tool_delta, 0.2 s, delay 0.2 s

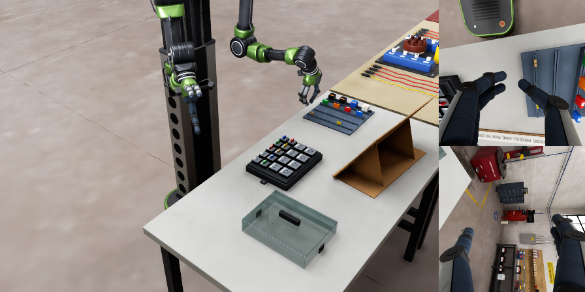R -101 707 1165, 22 17 -96, 4 -99 -17, 126, tips 0 -75 146, 12 74 147, -12 74 147. L 368 1031 1765, -9 99 -7, 82 11 56, 19, tips 0 19 145, 12 -17 147, -12 -17 147. Base. Camera 1966, -2 58 81, 100 4 0

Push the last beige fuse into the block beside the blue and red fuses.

R500500500500500500500t500500500i500500500m500500500 L519554531499497472501t500500500i500500500m500500500 B500500500
